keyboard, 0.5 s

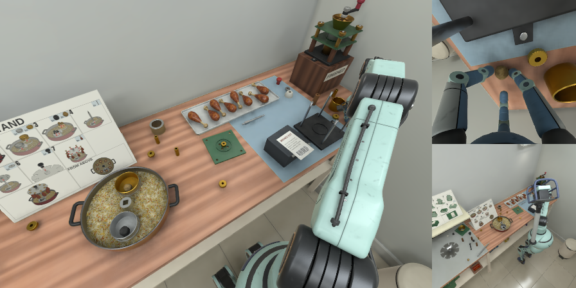R 602 625 623, 22 98 1, 23 -6 97, 44, tips 0 -29 147, 12 12 155, -39 22 147. Base. Head -32 52. Camera 650, 0 79 62, 100 0 0

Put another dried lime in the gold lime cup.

> a1 r3 s1
